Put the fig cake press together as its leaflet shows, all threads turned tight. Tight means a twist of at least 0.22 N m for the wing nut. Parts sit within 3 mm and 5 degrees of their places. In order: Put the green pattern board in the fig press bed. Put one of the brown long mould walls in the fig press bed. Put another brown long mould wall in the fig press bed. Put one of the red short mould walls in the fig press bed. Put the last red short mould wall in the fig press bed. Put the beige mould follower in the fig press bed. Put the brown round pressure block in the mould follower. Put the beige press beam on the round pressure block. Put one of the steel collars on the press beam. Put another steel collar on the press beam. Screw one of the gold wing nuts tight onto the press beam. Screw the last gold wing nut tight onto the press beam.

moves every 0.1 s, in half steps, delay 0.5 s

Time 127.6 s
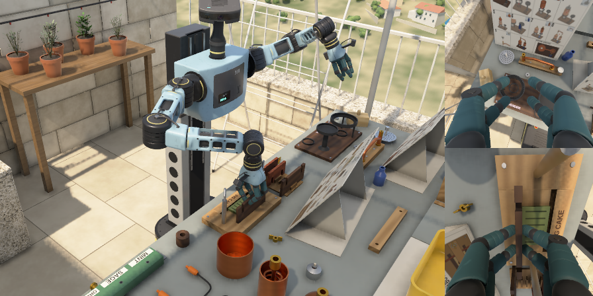C532 R530731541502600503423499563003t519490629i519510630m481510630r481490630e453671547 L634672679553583484465505407027t519522631i519478631m481478631r481522631e589663753

hold
hold
hold
hold
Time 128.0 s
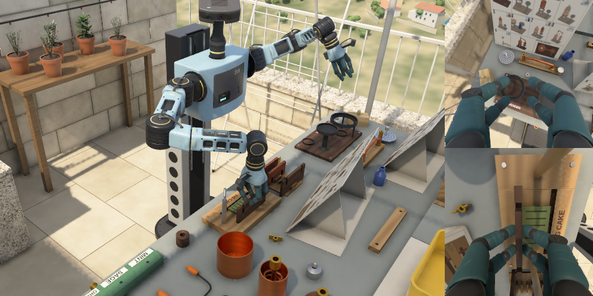C532 R531732542500600501423499563003t519490629i519510630m481510630r481490630e455671547 L634672679553583484465505407027t519522631i519478631m481478631r481522631e589663753

hold
R498502500
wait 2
Rt500510495i500483491m500482491r500517491
Rt500501500i500501500m500501500r500501500
Rt500498500i500502500m500502500r500498500
Rt500496500i500504500m500504500r500496500
R498502502
hold
Rt500498500i500502500m500502500r500497500
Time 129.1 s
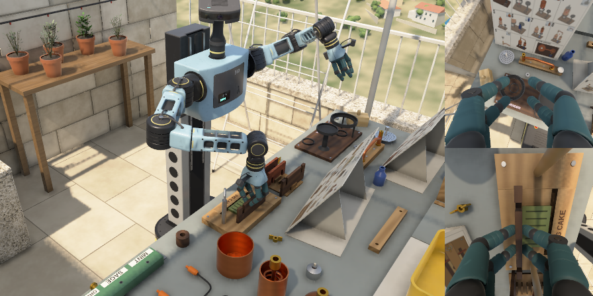C532 R531732542500600501423499563006t519489630i519512630m481512630r481489630e455671547 L634672679553583484465505407027t519522631i519478631m481478631r481522631e589663753

Rt500498501i500502501m500502501r500497501
R498484500t500498501i500502501m500502501
R498456500t500498501
R501422504497500496500i500502500m500501500r500499500
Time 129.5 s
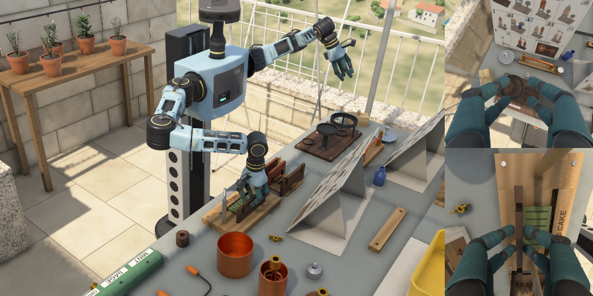C532 R531733542500600501423499563013t519485630i519515630m481515630r481485630e455671547 L634672679553583484465505407027t519522631i519478631m481478631r481522631e589663753

R506390513491500491500m500501500r500499500
R521380529482500482500i500501500
R542386552477500473500
R565416575477500471500
R583454593485500474500
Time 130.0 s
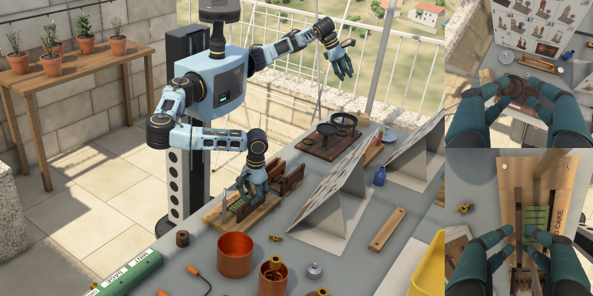C532 R531724542501600499423501563017t519483631i519517631m481517631r481483631e454670547 L634672679553583484465505407027t519522631i519478631m481478631r481522631e589663753

R594490602497498479500e579492494
R596516605504498486500e595498498
R596534603510498499500e614500506
R594546601517498512500
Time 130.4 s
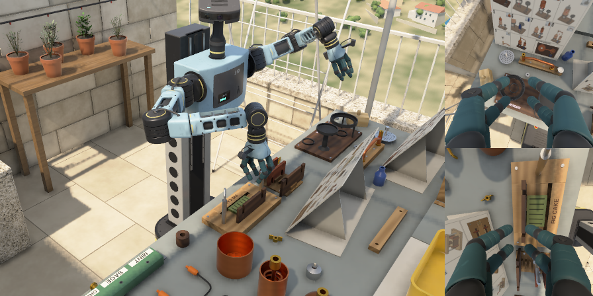C532 R539706551516598486424521562018t519483631i519518631m481517631r481483631e455665547 L634672679553583484465505407027t519522631i519478631m481478631r481522631e589663753

R593558596519498525500
R586570589518500533500
R569576573514500530500
R544574548509500521500
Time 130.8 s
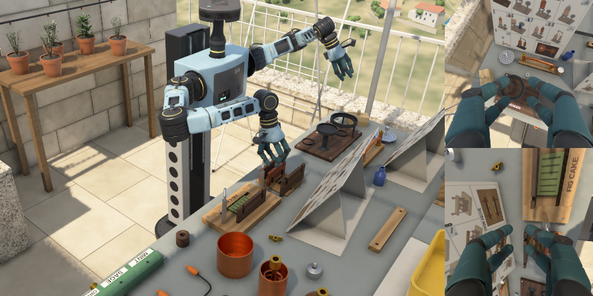C532 R556709569521597488425523562018t519483631i519518631m481517631r481483631e471664547 L634672679553583484465505407027t519522631i519478631m481478631r481522631e589662753

R523556527
R505534509
hold
R498504500
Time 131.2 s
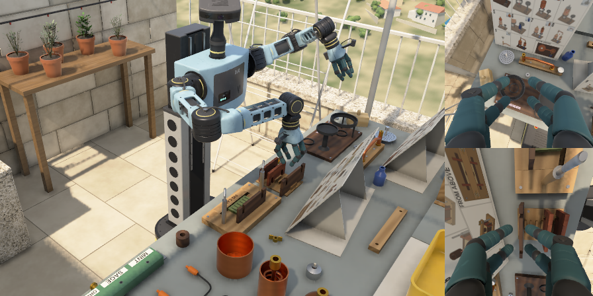C532 R571721583503600498423503563018t519483631i519518631m481517631r481483631e496667554 L635672679553583484465505407027t519522631i519478631m481478631r481522631e589663753

hold
hold
R498514500
R498530500502500500500
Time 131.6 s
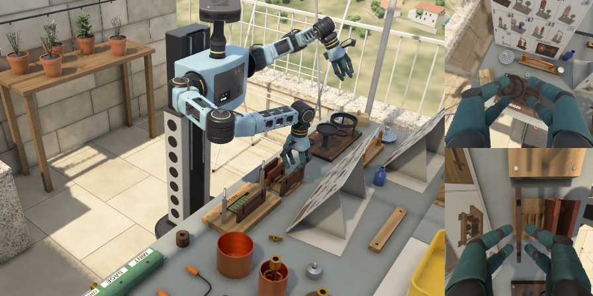C532 R572726585500600500422500563018t519483631i519518631m481517631r481483631e501671557 L634672679553583484465505407027t519522631i519478631m481478631r481522631e589663753

R498542498
R498540498
R496528500
hold
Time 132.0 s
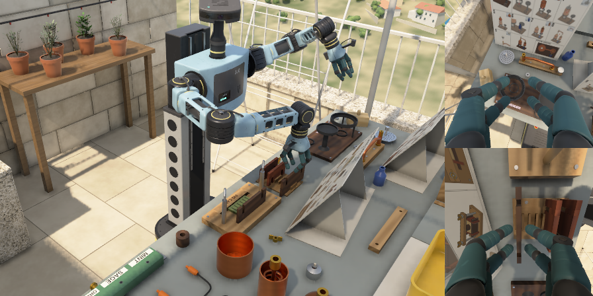C532 R573728586500600500422500563018t519483631i519518631m481517631r481483631e501671557 L634672679553583484465505407027t519522631i519478631m481478631r481522631e589663753

hold
R498500500
hold
Rt500504500i500495500m500495500r500505500
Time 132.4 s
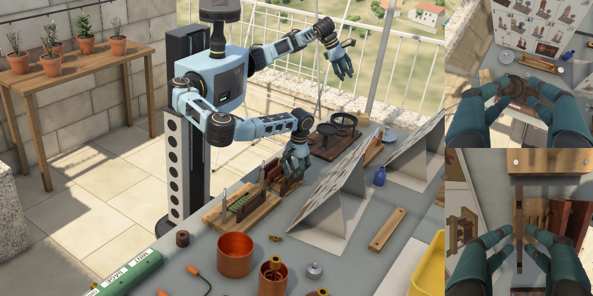C532 R573734585500600501422500563018t519483631i519518631m481517631r481483631e501674557 L634672679553583484465505407027t519522631i519478631m481478631r481522631e589663753

hold
Rt500504500i500495500m500495500
Rt500504500i500495500m500496500r500504500
Rt500507498i500489496m500489496r500511496
Rt500516493i500476487m500475487r500525487
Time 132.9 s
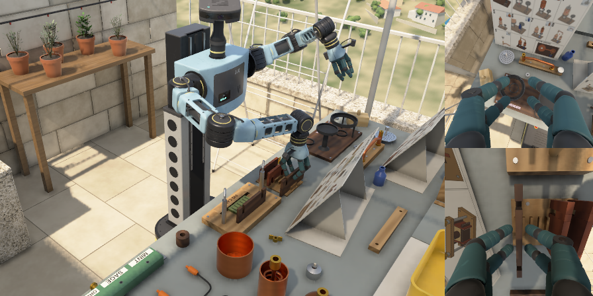C532 R573734585500600501422500563017t519484631i519517631m481517631r481483631e501674557 L634672679553583484465505407027t519522631i519478631m481478631r481522631e589663753

R498494500t500522487i500467478m500466477r500533478
R498468500t500518489i500471481m500471481r500529481
R496434500t500516491i500474484m500473483r500527484
R492394497
